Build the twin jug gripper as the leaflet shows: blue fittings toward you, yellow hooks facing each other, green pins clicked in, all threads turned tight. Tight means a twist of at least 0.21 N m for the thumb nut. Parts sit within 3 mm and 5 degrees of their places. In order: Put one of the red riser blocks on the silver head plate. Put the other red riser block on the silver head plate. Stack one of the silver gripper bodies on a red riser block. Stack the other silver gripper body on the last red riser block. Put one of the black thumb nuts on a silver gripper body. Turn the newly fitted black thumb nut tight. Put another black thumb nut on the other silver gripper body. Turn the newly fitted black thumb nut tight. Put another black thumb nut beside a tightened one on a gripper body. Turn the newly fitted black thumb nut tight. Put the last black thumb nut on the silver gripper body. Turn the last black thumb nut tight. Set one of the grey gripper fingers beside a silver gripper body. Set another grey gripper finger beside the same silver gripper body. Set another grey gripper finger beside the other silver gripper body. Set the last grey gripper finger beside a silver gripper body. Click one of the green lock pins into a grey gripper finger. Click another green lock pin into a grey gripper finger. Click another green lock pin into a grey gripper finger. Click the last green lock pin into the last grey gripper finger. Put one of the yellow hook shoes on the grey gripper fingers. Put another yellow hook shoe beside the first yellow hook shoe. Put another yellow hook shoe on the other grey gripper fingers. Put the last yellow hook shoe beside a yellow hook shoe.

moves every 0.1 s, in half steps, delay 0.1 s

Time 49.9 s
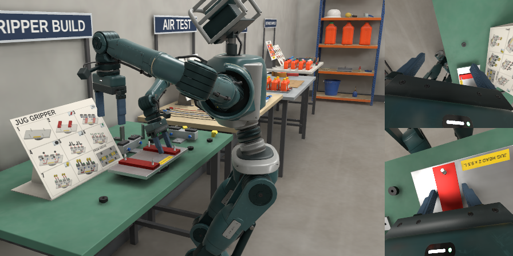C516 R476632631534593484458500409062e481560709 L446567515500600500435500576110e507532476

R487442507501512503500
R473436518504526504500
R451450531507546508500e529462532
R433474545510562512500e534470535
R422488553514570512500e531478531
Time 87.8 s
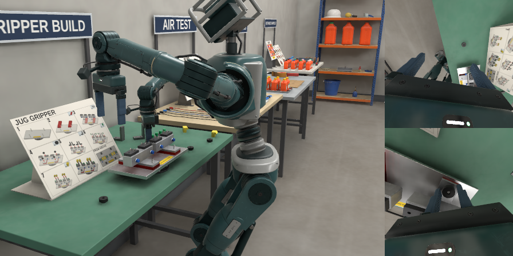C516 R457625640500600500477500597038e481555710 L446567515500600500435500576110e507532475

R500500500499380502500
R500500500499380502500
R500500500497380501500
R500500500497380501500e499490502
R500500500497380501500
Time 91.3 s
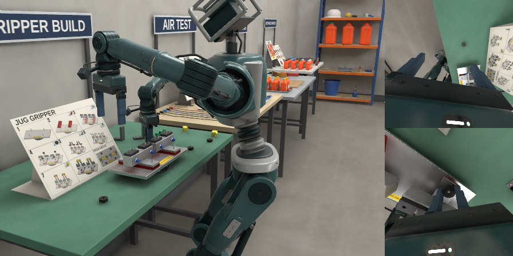C516 R457626640500600500469500595029e481555710 L447567515500600500435500576110e507532475

R499500502503620499500
R499500502503620499500
R499500502503622499500
R499500502504622497500e500506500
R499500502504620497500
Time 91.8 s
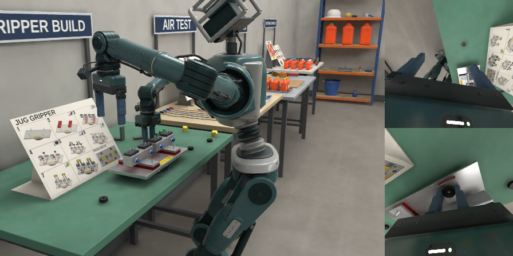C516 R457626640500600500572501570028e482558711 L446567515500600500435500576110e507532475

R499500502503612499500
R500498500500570500500
R498498499500526500500
hold
hold
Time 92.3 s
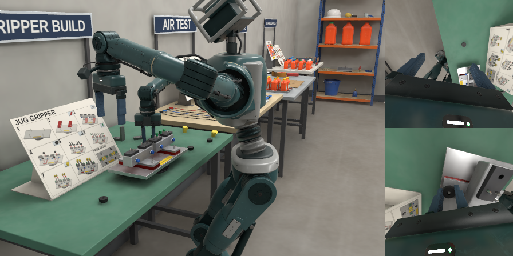C516 R457626640500600500600500502027e482560711 L446567515500600500435500576110e507532475

R498498499500450500511e496490498
R498498499500402500500
R501500498499382502500
R503500499497380501500e497490496
R500500500497380501500
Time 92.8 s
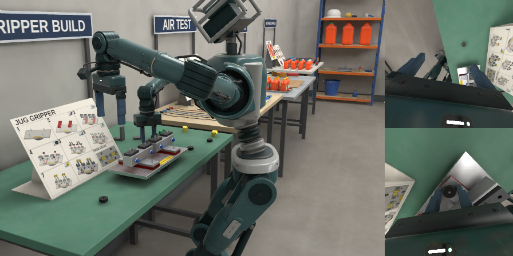C516 R457626640500600500584500554038e482558711 L446567515500600500435500576110e507532475

R500500500499380502500
R500500500499380502500e498490499
R500500500497380501500
R500500500497380501500
R500500500499380502500e498490499
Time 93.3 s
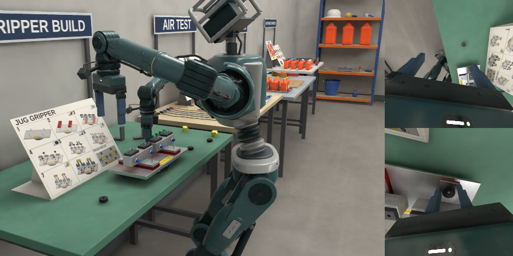C516 R457626640500600500489500599038e481556710 L446567515500600500435500576110e507532475

R500500500499380502500
R500500500498380499500
R500500500497380501500e498488499
R500500500497382501500
R500500500499382502500
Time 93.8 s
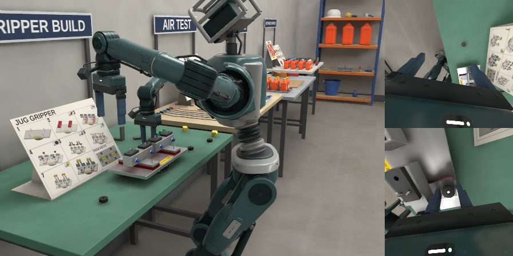C516 R457626640500600500411500545038e481553710 L446567515500600500435500576110e507532475

R500500500497380501500
R500500500497380501500e500490500
R500500500497380501500
R500500500499380502500
R500500500499380502500
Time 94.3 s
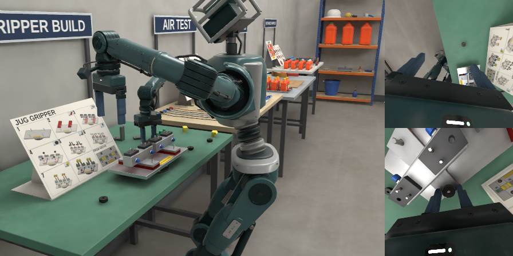C516 R457626640500600500426500432038e481551710 L446567515500600500435500576110e507532475

R500500500499380502500e496490494
R500500500498380499500
R500500500498380499500
R500500500497380501500
R500500500497380501500e500492500
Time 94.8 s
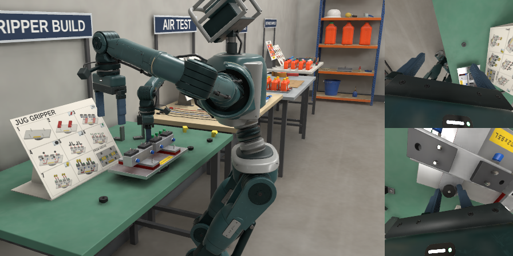C516 R457626640500600500527500404038e480550709 L446567515500600500435500576110e507532475

R500500500499396502462
R500500500500478500500
R500498500500568500500
R499500502503612499500
R500500500503620499500
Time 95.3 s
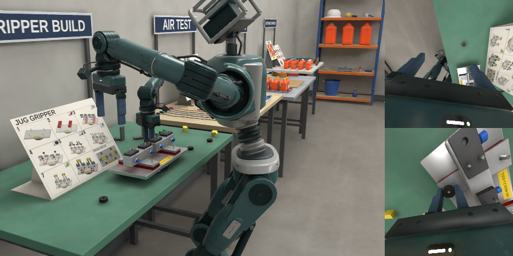C516 R457626640500600500563500423027e480550709 L447567515500600500435500576110e507532476

R500500500503620499500e501500503
R499500502503620499500
R499500502503620499500
R499500502504622497500
R499500502504622497500
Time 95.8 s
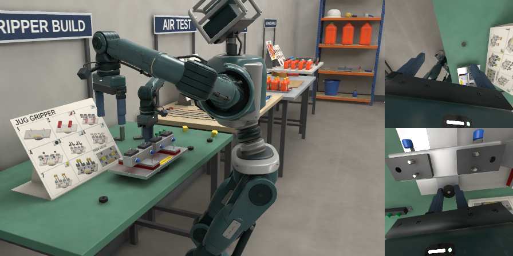C516 R457626640499600499460499408027e481551710 L447567515500600500435500576110e507532476

R499500502504620497500e497502496
R499500502504620497500
R499500502504620497500
R499500502504620497500
R499500502504620497500e497502496
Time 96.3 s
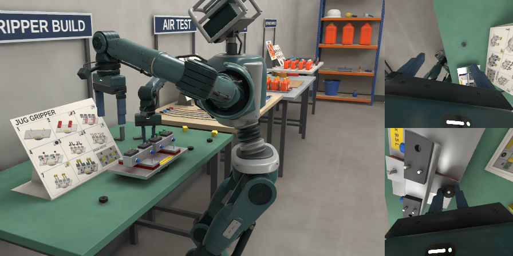C516 R457626640499600499400499495027e481553710 L447567515500600500435500576110e507532475

R499500502502620496500
R499500502502620496500
R499500502502622496500
R499500502502622496500
R499500502503620499500e500504500
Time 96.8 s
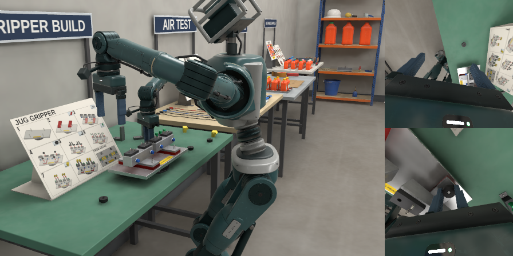C516 R457626640500600500451500587027e481555710 L447567515500600500435500576110e507532475

R499500502503620499500
R499500502504620497500
R499500502504620497500
R499500502504620497500e500506500
R499500502504620497500
